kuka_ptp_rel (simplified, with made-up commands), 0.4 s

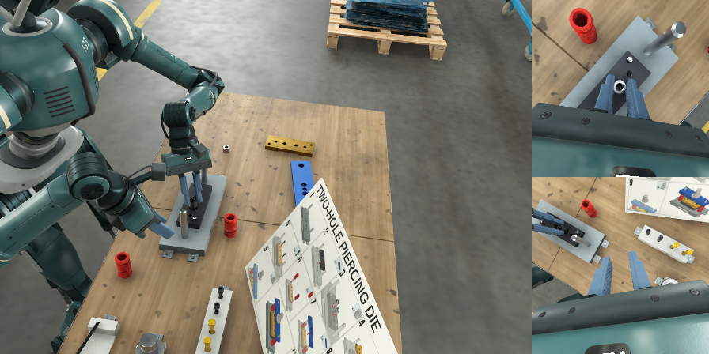R joints 52 52 -28 109 -96 93 -12, 485 -231 214, 31 44 -84, 82 -58 0, 26. L joints 53 23 -65 115 -132 87 31, 425 -9 72, 31 -33 -89, -72 -69 0, 19. Torso joints 376. Base. Camera 876 -784 925, -24 71 -66, 93 37 6

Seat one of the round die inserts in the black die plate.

L: PTP_REL {A1 -0.97, A2 0.45, A3 -0.34, A4 0.00, A5 -0.71, A6 -1.28, A7 -0.15}
L: GRIP(0.0)
